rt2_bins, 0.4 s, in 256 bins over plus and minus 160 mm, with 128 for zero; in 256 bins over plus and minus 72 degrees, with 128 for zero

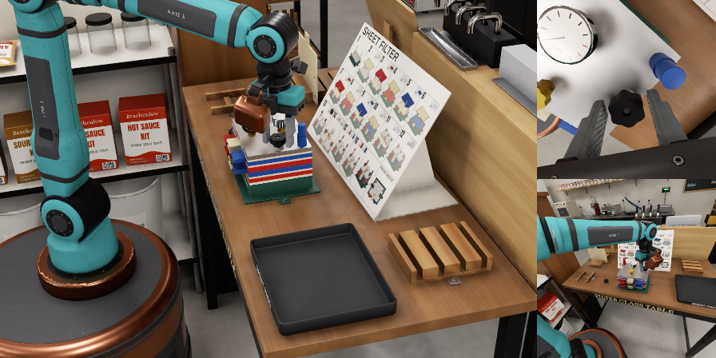R 464 -399 134, 1 0 -100, 66 -75 1, 44. Camera -73 -1692 897, 31 79 -52, 92 -39 -4

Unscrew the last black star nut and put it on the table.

0 128 128 127 128 128 45 154
